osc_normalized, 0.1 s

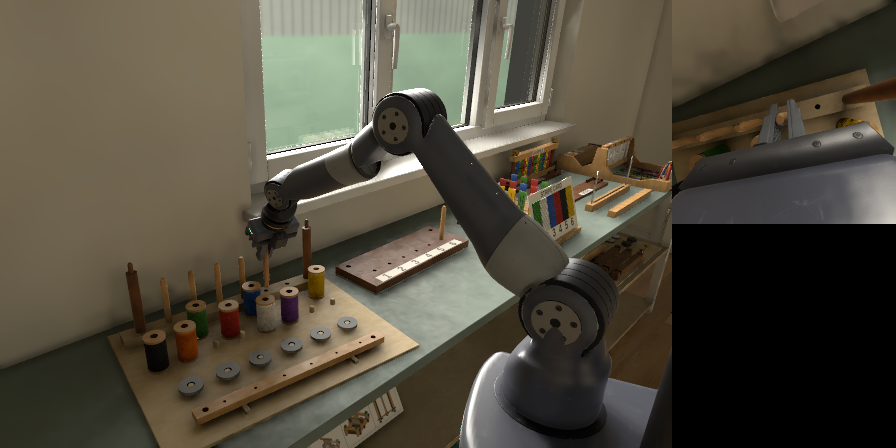R 709 -209 128, 44 -26 -86, -51 -86 0, 12. Base. Camera 120 703 649, 37 -85 -38, -91 -41 1

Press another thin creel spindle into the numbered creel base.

[-0.068, -0.041, 0.083, 0.000, 0.000, -0.014, 1.00, 0.000, 0.000, 0.000]
